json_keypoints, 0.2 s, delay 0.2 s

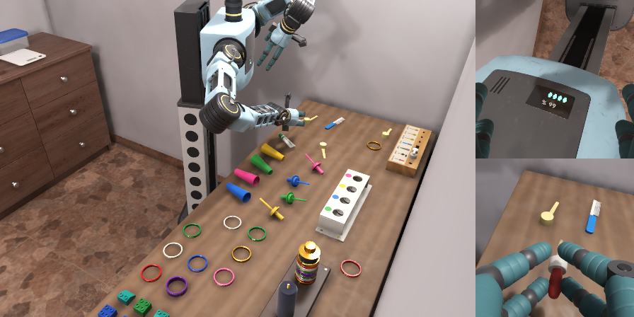R 323 -86 878, 32 80 -51, 95 -25 20, 4, tips 19 -10 131, 19 10 131, -19 12 131, -19 -12 131. L 196 -74 1138, -49 34 -80, -6 -93 -36, 112, tips 19 66 131, 19 -66 131, -19 -66 131, -19 66 131. Base. Camera 362 -1446 1665, -16 79 -59, 98 20 0
{"right": {"points": [284.7, -181.3, 940.0, 311.7, -82.8, 875.9, 334.6, -88.9, 880.7], "thumb": [18.6, -10.0, 131.1], "index": [18.6, 10.4, 131.1], "middle": [-18.6, 11.9, 131.3], "ring": [-18.6, -11.9, 131.5]}, "left": {"points": [254.5, -114.9, 1234.4, 191.7, -134.9, 1114.4, 200.0, -12.4, 1162.0], "thumb": [18.6, 66.1, 131.0], "index": [18.6, -66.1, 131.0], "middle": [-18.6, -66.1, 131.0], "ring": [-18.6, 66.1, 131.0]}, "base": [0.0, 0.0, 0.000]}

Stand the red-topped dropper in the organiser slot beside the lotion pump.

{"right": {"points": [285.7, -183.2, 940.5, 312.5, -85.1, 875.6, 335.3, -91.0, 880.5], "thumb": [18.6, -10.2, 131.2], "index": [18.6, 10.2, 131.4], "middle": [-18.6, 0.5, 126.5], "ring": [-18.6, -0.9, 127.5]}, "left": {"points": [254.5, -114.9, 1234.4, 191.7, -134.8, 1114.4, 200.0, -12.3, 1162.0]}}
